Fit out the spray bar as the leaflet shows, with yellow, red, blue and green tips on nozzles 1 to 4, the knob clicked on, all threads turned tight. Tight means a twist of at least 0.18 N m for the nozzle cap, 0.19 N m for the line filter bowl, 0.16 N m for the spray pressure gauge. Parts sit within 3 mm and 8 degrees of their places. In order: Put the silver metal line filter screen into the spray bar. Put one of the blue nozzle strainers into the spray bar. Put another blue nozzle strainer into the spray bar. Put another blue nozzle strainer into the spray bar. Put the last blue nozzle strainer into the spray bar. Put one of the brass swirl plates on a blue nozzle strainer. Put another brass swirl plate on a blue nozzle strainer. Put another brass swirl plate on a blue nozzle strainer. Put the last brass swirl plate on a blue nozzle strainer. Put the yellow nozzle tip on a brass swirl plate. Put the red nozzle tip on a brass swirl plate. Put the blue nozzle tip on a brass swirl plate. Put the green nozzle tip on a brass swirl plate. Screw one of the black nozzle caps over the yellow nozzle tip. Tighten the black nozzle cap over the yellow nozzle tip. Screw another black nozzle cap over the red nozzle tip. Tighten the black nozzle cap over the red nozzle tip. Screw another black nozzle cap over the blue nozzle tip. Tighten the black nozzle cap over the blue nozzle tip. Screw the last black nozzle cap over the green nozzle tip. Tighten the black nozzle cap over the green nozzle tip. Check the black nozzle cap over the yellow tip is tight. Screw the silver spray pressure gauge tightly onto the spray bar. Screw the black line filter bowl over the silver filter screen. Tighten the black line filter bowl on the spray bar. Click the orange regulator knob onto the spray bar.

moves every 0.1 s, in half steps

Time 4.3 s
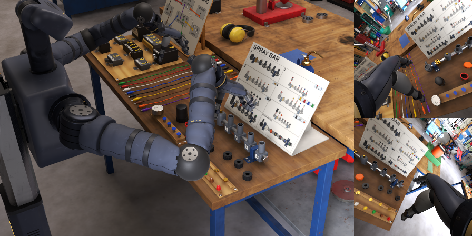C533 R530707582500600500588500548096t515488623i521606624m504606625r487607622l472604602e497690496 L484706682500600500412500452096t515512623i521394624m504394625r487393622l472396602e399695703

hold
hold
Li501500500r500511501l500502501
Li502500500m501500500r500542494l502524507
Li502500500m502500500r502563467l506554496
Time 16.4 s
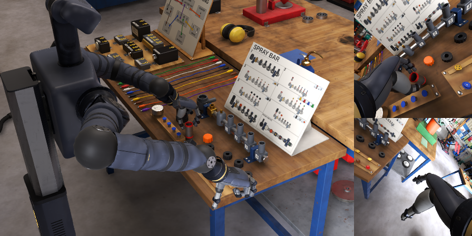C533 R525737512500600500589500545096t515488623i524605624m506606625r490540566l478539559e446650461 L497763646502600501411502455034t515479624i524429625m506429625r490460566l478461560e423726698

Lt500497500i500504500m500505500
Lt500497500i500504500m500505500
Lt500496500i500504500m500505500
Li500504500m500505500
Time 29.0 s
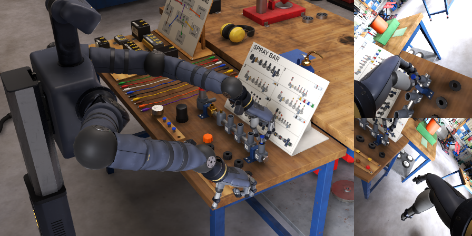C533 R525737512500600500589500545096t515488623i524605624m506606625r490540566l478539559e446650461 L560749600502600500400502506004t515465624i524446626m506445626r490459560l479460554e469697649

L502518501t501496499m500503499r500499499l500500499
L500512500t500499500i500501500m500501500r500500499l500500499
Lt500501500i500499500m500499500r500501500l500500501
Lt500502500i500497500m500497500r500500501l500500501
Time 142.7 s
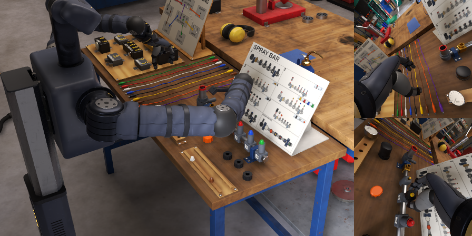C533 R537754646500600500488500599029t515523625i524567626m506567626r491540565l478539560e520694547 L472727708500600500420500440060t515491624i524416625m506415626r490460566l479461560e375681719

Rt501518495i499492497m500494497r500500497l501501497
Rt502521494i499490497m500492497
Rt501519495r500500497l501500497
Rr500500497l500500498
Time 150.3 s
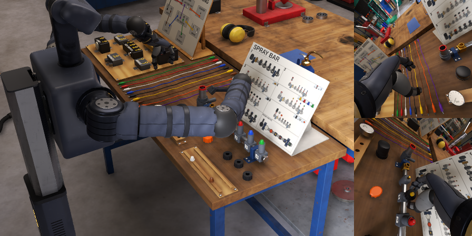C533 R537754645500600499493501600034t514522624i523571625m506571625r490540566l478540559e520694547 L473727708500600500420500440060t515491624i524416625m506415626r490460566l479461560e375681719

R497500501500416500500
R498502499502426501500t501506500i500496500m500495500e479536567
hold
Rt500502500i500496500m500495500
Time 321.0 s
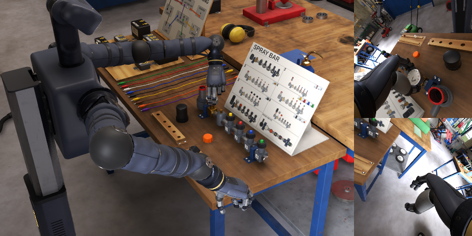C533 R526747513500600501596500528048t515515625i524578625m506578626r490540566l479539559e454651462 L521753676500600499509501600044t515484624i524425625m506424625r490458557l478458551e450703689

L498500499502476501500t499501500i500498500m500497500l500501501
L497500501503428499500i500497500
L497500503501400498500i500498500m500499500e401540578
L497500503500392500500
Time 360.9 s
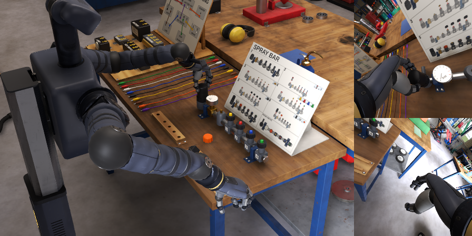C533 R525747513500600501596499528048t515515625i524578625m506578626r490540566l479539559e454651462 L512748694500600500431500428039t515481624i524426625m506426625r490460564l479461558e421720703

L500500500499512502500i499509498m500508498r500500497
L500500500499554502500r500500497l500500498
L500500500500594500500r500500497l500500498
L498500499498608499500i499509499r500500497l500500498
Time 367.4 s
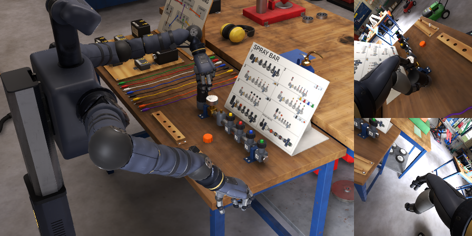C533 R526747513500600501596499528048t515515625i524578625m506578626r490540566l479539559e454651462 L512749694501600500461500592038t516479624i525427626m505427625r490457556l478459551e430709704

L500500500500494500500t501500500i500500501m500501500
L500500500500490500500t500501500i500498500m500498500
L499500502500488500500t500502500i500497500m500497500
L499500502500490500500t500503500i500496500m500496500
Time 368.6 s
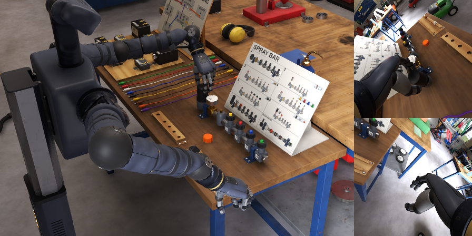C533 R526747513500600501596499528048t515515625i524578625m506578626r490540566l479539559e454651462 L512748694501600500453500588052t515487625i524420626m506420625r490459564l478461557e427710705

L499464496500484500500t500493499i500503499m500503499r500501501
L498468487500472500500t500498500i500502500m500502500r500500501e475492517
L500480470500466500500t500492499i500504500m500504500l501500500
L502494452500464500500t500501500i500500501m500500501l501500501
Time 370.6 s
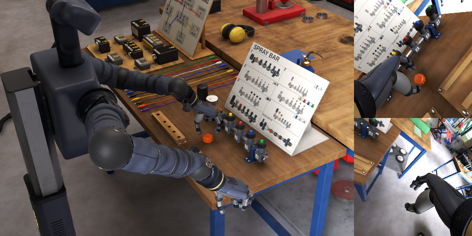C533 R526747512500600501596499528048t515515625i524578625m506578626r490540566l479539559e454651462 L515766638500600500401500489048t515484624i524422625m506422625r490459566l479461560e430732689

hold
hold
hold
L500514500501500503500
L498530499
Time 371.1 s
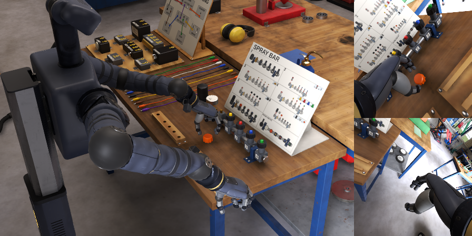C533 R526747513500600501596499528048t515515625i524578625m506578626r490540566l479539559e454651462 L515767639500600500401500489048t515484624i524422625m506422625r490459566l479461560e430733689

L498536499
L500530500
L500518500
hold
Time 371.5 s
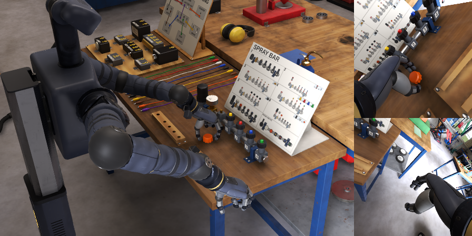C533 R526747513500600501596499528048t515515625i524578625m506578626r490540566l479539559e454651462 L514773639499600501401499489047t515484624i524422625m506422625r490459566l479461560e428735687

hold
Lt500495500i500504500m500504500
Li500505500m500505500
Lt500495500m500505500
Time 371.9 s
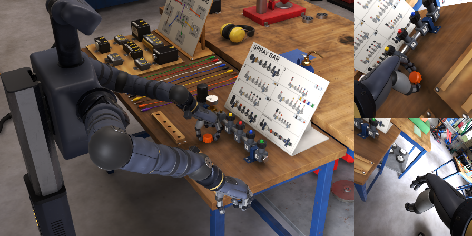C533 R526747513500600501596499528048t515515625i524578625m506578626r490540566l479539559e454651462 L515773639499600501401500489040t515480624i524425625m506426625r490459566l479461560e428735687

Lt500496500i500505500m500505500
Lt500496500i500505500m500505500
Lt500496500i500505500m500505500
Lt500499500i500505500m501500500
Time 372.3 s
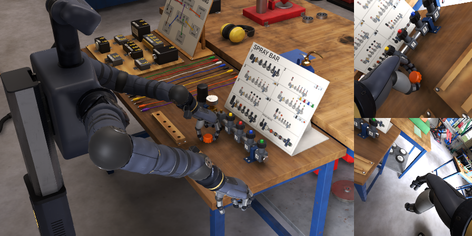C533 R526747513500600501596499528048t515515625i524578625m506578626r490540566l479539559e454651462 L514773639499600501401499489033t515478625i524430625m506431626r490459566l479461560e428735687

Lt500501500i500502500m500499500
Lt500493499m500503499l500500499
L498502499t501485497i499505499m499507498r500500497l500500497
Lt501486497
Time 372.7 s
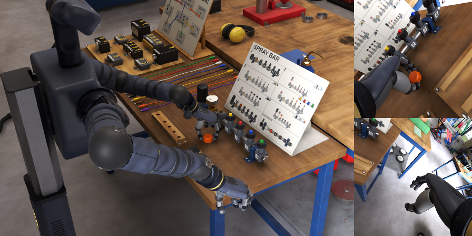C533 R526747513500600501596499528048t515515625i524578625m506578626r490540566l479539559e454651462 L514773638500600501401500489030t515476624i524431626m506431625r490459564l479461558e428735687

Li499507498m500507498r500500497l501500497
Lt501486497i499508498m500508498r500500497l501499497
Lt501485496i499509498m500509497
Lt501483496r499500497l500500498
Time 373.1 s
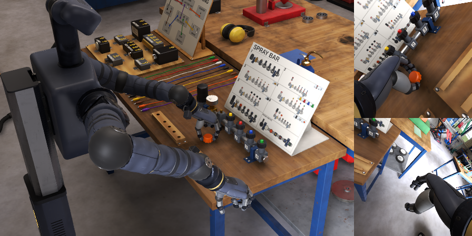C533 R526747513500600501596499528048t515515625i524578625m506578626r490540566l479539559e454651462 L514773638500600501401500489030t515476624i524431625m506431625r491459561l479460555e428735687

L499498502500498500500m500509497r499500497l500500498
L499480502500488500500l500500498
L503454503500478500500r500499498l500499498
L511428510500472500500
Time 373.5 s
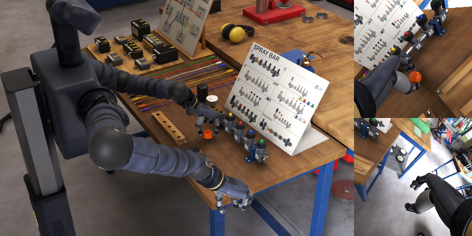C533 R526747513500600501596499528048t515515625i524578625m506578626r490540566l479539559e454651462 L515767639500600500402500478030t515476624i524431625m506431625r490459558l479460552e430734687

L518416523500470500500e537468498
L529420544500472500500r500499499l500499499
L541434560500472500500
L547458571499470502500
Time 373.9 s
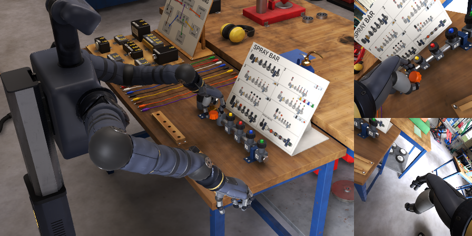C533 R525747512500600501596499528048t515515625i524578625m506578626r490540566l479539559e454651462 L522751649499600500410499457029t515476624i524431625m506431625r490458557l478459551e437727687

L549478572500472500500r500499499
L539498558502484501500
L525508538
L512508519
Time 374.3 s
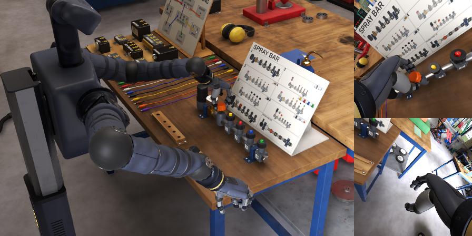C533 R526747513500600501596499528048t515515625i524578625m506578626r490540566l479539559e454651462 L529751660499600500414499448029t515476624i524431625m506431625r490457556l478459551e440724686

L504502508501500498500
hold
hold
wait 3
L498502499
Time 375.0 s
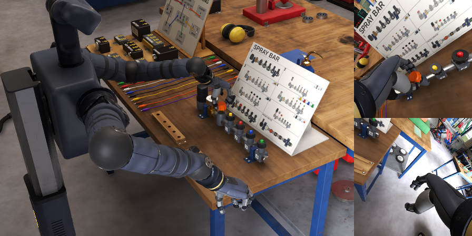C533 R526747513500600501596499528048t515515625i524578625m506578626r490540566l479539559e454651462 L529751661499600500414500448029t515476624i524431625m506431625r490457556l478459551e440724687

hold
hold
hold
L501508498t503472491i498514496m499514495r500500501
L499514497t505459482i497521492m499521491
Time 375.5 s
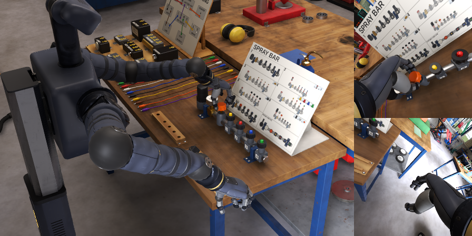C533 R526747513500600501596499528048t515515625i524578625m506578626r490540566l479539559e454651462 L529752661499600500414500448029t515476624i524432625m506432625r490457556l478459551e440725686

L498518499t505459482
L497516501t505458481i497522492m500521491r499499499
L498512499
hold
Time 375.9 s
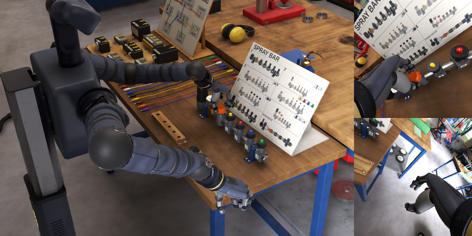C533 R526747513500600501596499528048t515515625i524578625m506578626r490540566l479539559e454651462 L529755661499600500414500448028t515475624i524432625m506432625r490457556l478459551e439726686

hold
hold
hold
hold
L500504500
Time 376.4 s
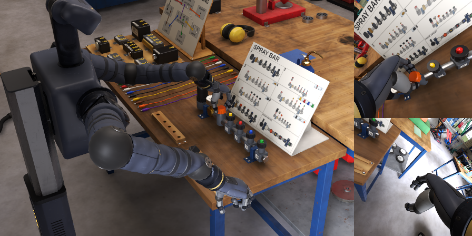C533 R526747513500600501596499528048t515515625i524578625m506578626r490540566l479539559e454651462 L529755660499600500414500448028t515475624i524432625m506432625r489457556l478459551e439726686

L500508500
L500512500
L500512500
L500516500
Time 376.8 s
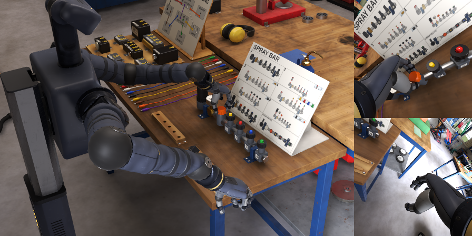C533 R525747512500600501596499528048t515515625i524578625m506578626r490540566l479539559e454651462 L529756660500600500414500448028t515475624i524432625m506432625r489457556l478459551e439727686

L500522500
L500526500
L500530500
L500534500
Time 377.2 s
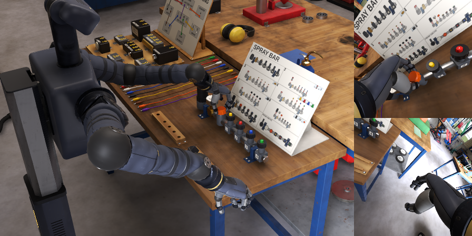C533 R525746512501600501596499528048t515515625i524578625m506578626r490540566l479539559e454651462 L529757660501600501414501448027t514475624i524432625m506432625r489457556l478459551e438727686

L498534499
hold
L498532499499500504500
hold
hold
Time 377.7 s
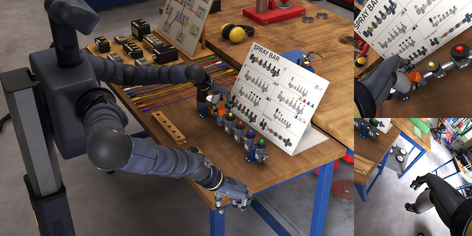C533 R525746512501600501596499528048t515515625i524578625m506578626r490540566l479539559e454651462 L529757661502600501415502448027t514475624i524433624m506433624r489457556l478459551e438727686

L498522499e499500504
L498510499
L498500499
L498490499
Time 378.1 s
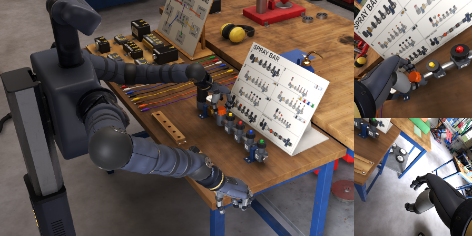C533 R526747513500600501596499528048t515515625i524578625m506578626r490540566l479539559e454651462 L529757661500600500415500448028t515475624i524433625m506433625r489457556l478459551e439726686

L498490499
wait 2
L499496497t502477493i499511497m500511496
L499500497t500501500i500501500m500501500
Lt500501500i500498500m500499500
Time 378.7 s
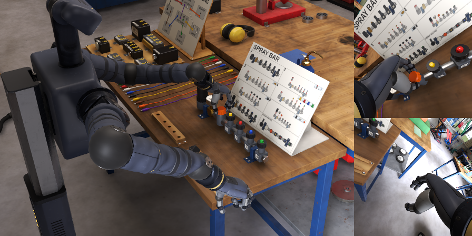C533 R526747513500600501596500528048t515515625i524578625m506578626r490540566l479539559e454651462 L529757661500600500415500448030t515477625i524432625m506432625r489457556l478459551e439726686

Lt500502500i499497500m500498500
Lt500503500i499497500m500497500
Lt500508500i500493500m500493500r500501502l500501501
Lt500505500i500493500m500493500r500502505l501503503
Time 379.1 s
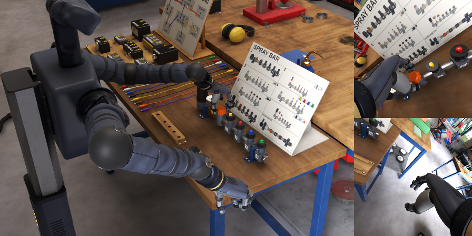C533 R526747513500600501596499528048t515515625i524578625m506578626r490540566l479539559e454651462 L529756660500600500414500448039t515481625i524427625m506427625r490457556l478459551e439726686

Lt500502500i500497500m500497500r500501504l501502505
L499498502t500502500i500498500m500497500r501503504
L499482502t500508500i500493500m500493500r501502504
L497462501l500500502
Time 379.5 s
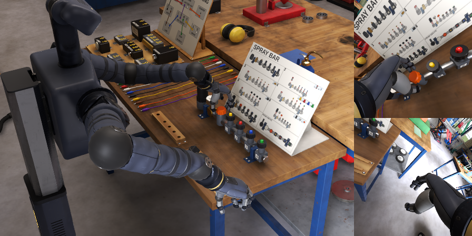C533 R526747513500600501596499528048t515515625i524578625m506578626r490540566l479539559e454651462 L529755660500600500414500448051t514486625i524421625m506420625r490460562l479461556e439726686

L487454502500502500500t501505500r500500502
L471454505r500500502l500500502
L449452508500504500500
L429448509500506500500r499499501l501500502
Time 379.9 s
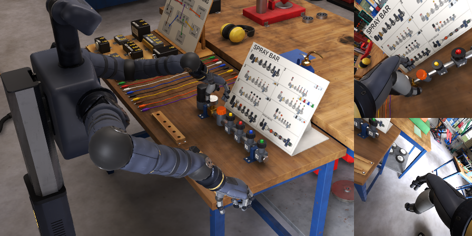C533 R526747512500600501596500528048t515515625i524578625m506578626r490540566l479539559e454651462 L523745661500600500414500450060t515491625i524416625m506416625r491461565l478461558e437723690

L418448512e460486543
L413448512499504502500l500500501
L411450512499506502500
L409454511499506502500
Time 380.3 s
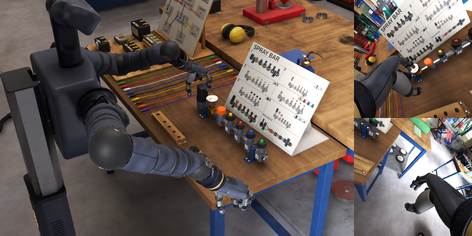C533 R526747513500600501596499528048t515515625i524578625m506578626r490540566l479539559e454651462 L505734663501600500412501453060t515491625i524416625m506416625r490460566l479461560e427721699

L411460512499504502500e449462550
L416466511499504502500e444438559
L433480511e452454543
L453496507e463482521
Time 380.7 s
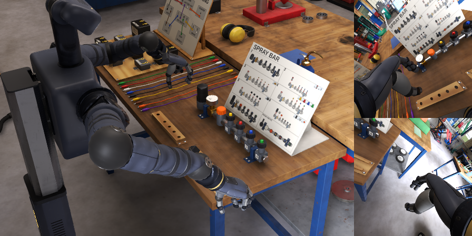C533 R525747513500600501596499528048t515515625i524578625m506578626r490540566l479539559e454651462 L487726666501600501410501455060t515491625i524416625m506416625r490460566l478461560e416712709

L478502503
L494500500
hold
L500500500
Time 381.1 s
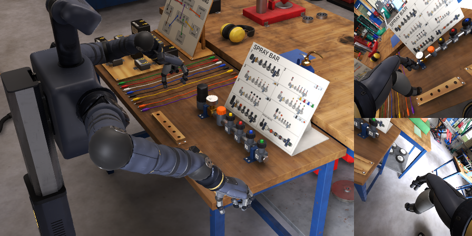C533 R526747513500600501596499528048t515515625i524578625m506578626r490540566l479539559e454651462 L484727666500600500410500455060t515491625i524416625m506416625r490460566l478461560e413712710

hold
hold
hold
hold
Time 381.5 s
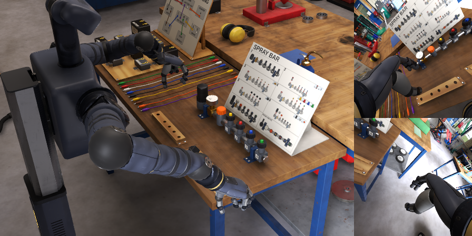C533 R525747513500600501596499528048t515515625i524578625m506578626r490540566l479539559e454651462 L484727666500600500410500455060t515491625i524416625m506416625r490460566l478461560e413712711

hold
hold
hold
hold
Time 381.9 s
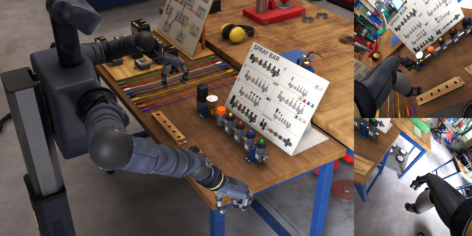C533 R526747513500600501596499528048t515515625i524578625m506578626r490540566l479539559e454651462 L484727666500600500410500455060t515491625i524416625m506416625r490460566l478461560e413712711

done
